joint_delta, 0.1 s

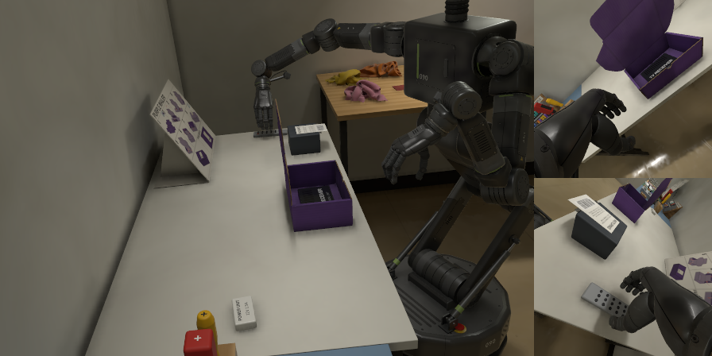R joints 89 81 -119 53 149 -73 -109, 347 -611 849, 0 0 -100, 47 88 0, 58, tips 15 10 125, 21 83 125, 4 83 125, -13 84 121, -26 83 111. L joints 23 20 9 131 -135 113 172, 394 240 974, 5 -3 -100, -87 50 -5, 50, tips 14 -14 124, 21 -79 125, 4 -79 125, -13 -80 121, -27 -82 110. Torso joints 301. Base. Camera 1146 1067 1546, -37 -81 -45, -89 46 -10

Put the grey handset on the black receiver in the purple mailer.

R419482545474527514471501t500500500i500500500m500500500r500500500l499503499 L501500500500501501500501i500499500m500500500r500500500l500501500
